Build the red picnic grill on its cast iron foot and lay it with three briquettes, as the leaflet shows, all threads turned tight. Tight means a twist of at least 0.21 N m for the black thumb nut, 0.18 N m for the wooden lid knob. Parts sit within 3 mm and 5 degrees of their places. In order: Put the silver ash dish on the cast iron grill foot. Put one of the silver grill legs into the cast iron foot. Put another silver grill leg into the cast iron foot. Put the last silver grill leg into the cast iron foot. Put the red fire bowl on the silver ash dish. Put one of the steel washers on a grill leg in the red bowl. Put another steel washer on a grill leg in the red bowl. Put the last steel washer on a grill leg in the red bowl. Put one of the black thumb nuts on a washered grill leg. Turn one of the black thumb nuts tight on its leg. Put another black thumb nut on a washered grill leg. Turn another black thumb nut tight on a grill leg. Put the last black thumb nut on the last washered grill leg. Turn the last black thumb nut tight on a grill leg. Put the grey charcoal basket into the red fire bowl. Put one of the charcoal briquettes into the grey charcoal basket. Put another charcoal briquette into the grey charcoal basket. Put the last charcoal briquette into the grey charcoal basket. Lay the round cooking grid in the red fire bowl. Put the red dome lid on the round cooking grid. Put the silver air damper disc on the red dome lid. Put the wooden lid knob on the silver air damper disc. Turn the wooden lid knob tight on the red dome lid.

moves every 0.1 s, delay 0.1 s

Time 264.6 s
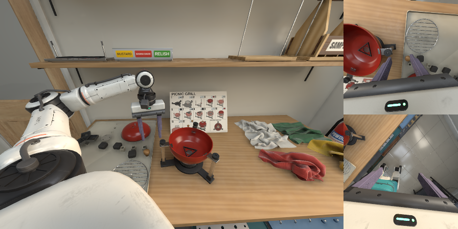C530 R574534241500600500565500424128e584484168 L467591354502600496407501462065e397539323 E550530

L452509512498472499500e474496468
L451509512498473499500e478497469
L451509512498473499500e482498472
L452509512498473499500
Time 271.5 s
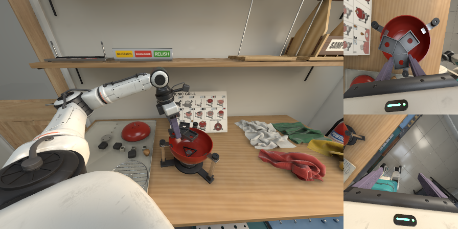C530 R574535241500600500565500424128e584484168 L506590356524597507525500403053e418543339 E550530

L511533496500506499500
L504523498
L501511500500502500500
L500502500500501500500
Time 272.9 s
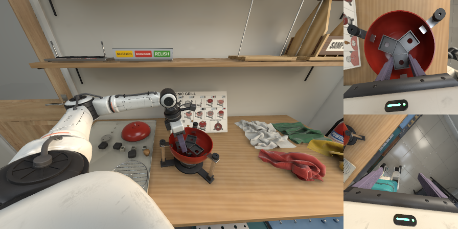C530 R574535241500600500565500424128e584484168 L510605354526597504517500402053e419546339 E550530

L500505500
L500505500
L500505500
L500505500
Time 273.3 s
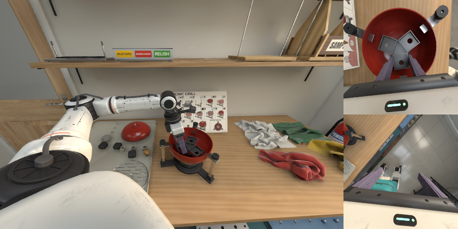C530 R574535241500600500565500424128e584484168 L510608354526597504517500402053e419546339 E550530

L500505500
L500499500
hold
hold
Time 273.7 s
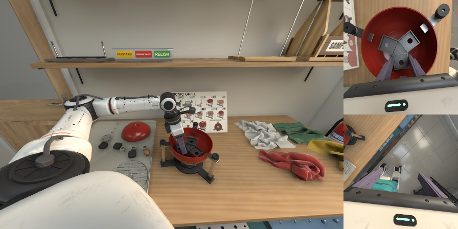C530 R574535241500600500565500424128e584484168 L510608354526597504517500402053e419546339 E550530

hold
hold
hold
L500500500
L500503499
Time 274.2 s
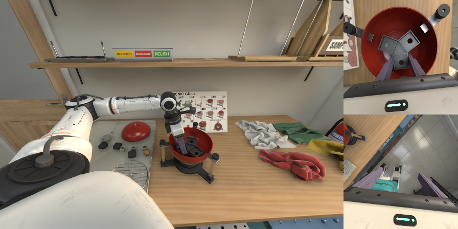C530 R574535241500600500565500424128e584484168 L510608354526597504517500402053e419546339 E550530

L500505499
L500504499
hold
hold
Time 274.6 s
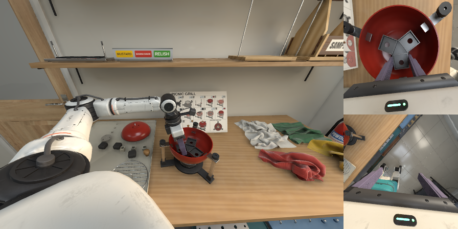C530 R574535241500600500565500424128e584484168 L510610354526596505517500402053e418547339 E550530

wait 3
Le500495501
hold
Re500500501 Le500493500
hold
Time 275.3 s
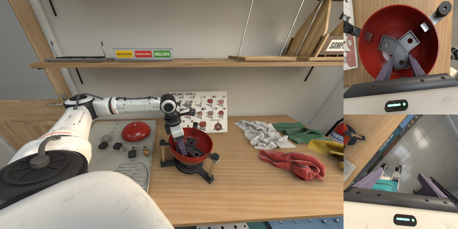C530 R574535241500600500565500424128e584484168 L510610354526596505517500402053e418544339 E550530

Re500500501 Le500492500
L500500500
Re500500501 Le500493500
hold
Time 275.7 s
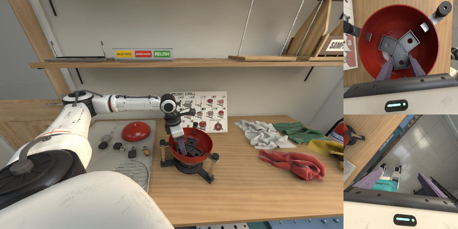C530 R574535241500600500565500424128e584484168 L510610354526596505517500402053e418541339 E550530

hold
hold
L500500500500500500510
hold
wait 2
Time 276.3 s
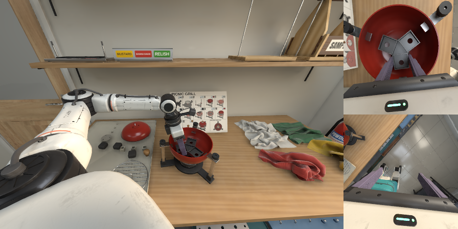C530 R574535241500600500565500424128e584484168 L510610354526596505517500402053e418541339 E550530

hold
hold
L500494500
L500484500
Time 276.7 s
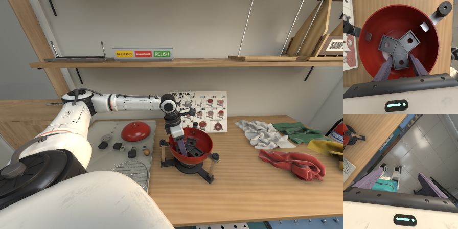C530 R574535241500600500565500424128e584484168 L510609354526596505517500402063e418541339 E550530

L499471500500501501500
L498458500500502502500
L492453502500503503492
L482454504500504505500
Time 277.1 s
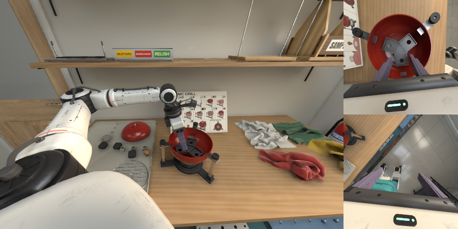C530 R574535241500600500565500424128e584484168 L509595354524597504515500401063e419538339 E550530

L469467508499505505500
L456486511499505505500
L449503514500504504500
L450514514500503504500
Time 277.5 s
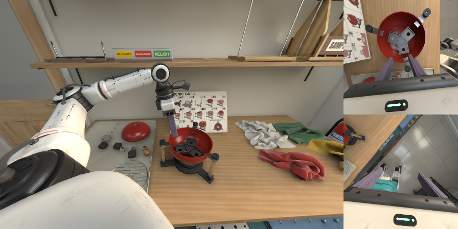C530 R574535241500600500565500424128e584484168 L493583358518598502508500400055e411539334 E550530

L451519513500503504500
Re500500500 L451521513500503504500e473512478
L450520513500503503500
L451520513500502503500
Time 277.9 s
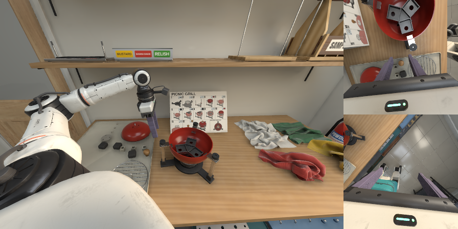C530 R574535241500600500565500424128e584484168 L471592364513599501503500400055e398544324 E550530

L451520513500502504500
L451520513500503504500
L451520513500503503500
L450520514501503503500e488507482
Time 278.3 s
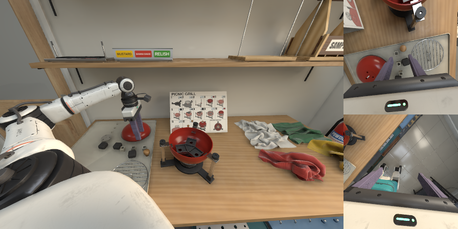C530 R574535241500600500565500424128e584484168 L449601369509600500499500400055e391546315 E550530

L450520514501503504500
L451519513501503504500
L453520512500503504500
L456521512500503503500
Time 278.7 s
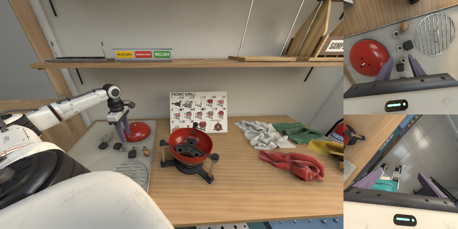C530 R574535241500600500565500424128e584484168 L426610375504600500494500400055e387548309 E550530

L464521510501502503500
L476518507501501502500
L487512504501501502500
hold
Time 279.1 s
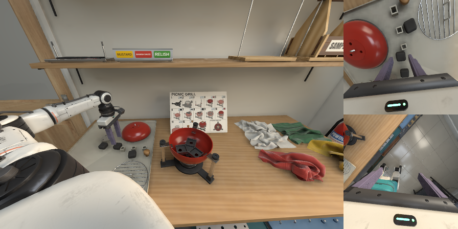C530 R574535241500600500565500424128e584484168 L413619378501600500491500400055e387548308 E550530

hold
L500500500
hold
L500506500e500503500
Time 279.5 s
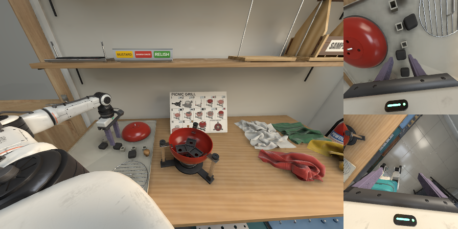C530 R574535241500600500565500424128e584484168 L412619378500600500491500400055e387548308 E550530

L501515500e500505499
L501521500500501499500
L501522500
L500516499
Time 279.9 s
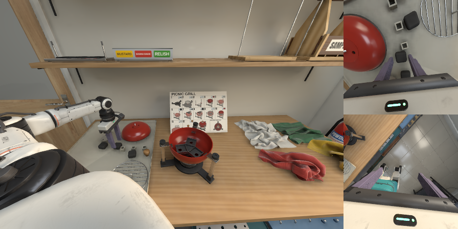C530 R574535241500600500565500424128e584484168 L412627378500600500490500400055e387549308 E550530

L500507499
hold
hold
L500499500500500500484
hold
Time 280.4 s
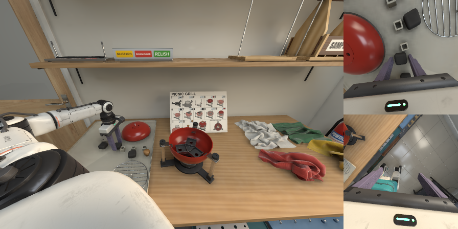C530 R574535241500600500565500424128e584484168 L412629378501600500490501400055e387549308 E550530

L500500500
hold
hold
hold
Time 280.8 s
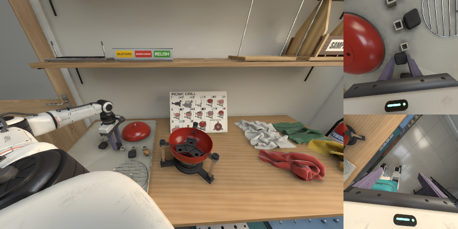C530 R574535241500600500565500424128e584484168 L412629378501600500490501400043e387549308 E550530

L500494500
L500484500500501500495
L506473499
L517464498500502500500
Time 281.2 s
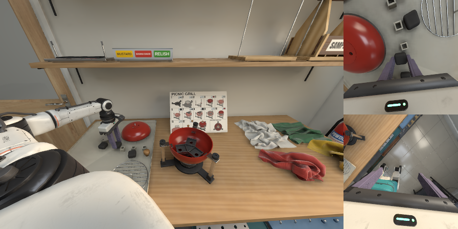C530 R574535241500600500565500424128e584484168 L413624378501600501489501401042e387548307 E550530

L529465497499503500500e505498509
L541473495499503500500e508501513
L548478494
L549480494500502500500
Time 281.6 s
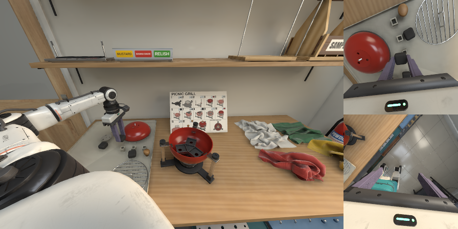C530 R574534241500600500565500424128e584484168 L427610377500600501486501401042e390547313 E550530

L549481493500503500500
L549482493499503500500
L549482494499502500500
L550481494500502499500
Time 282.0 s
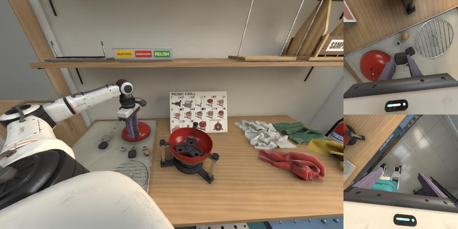C530 R574535241500600500565500424128e584484168 L449602374500600500482500402042e398544323 E550530

L549481494500503499500
L549481494500503499500
L549481494500502500500
L549481494500502500500
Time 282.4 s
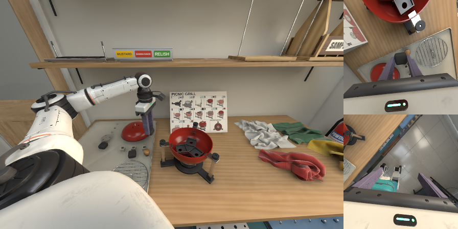C530 R574535241500600500565500424128e584484168 L471593371500600500478500402042e411540334 E550530

L549481494500503500500
L549481494500503499500e539486518
L549482494500502499500e540483515
L550485494500502499500
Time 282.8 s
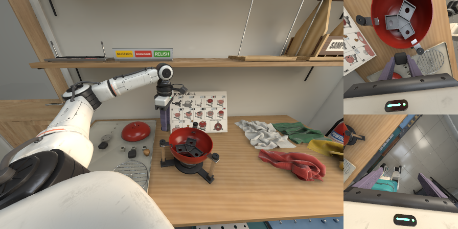C530 R574535241500600500565500424128e584484168 L494584369500600500474500403042e428534343 E550530

L550495494500503500500
L548509494500504500500
L540524495500504499500
L528536496500503499500
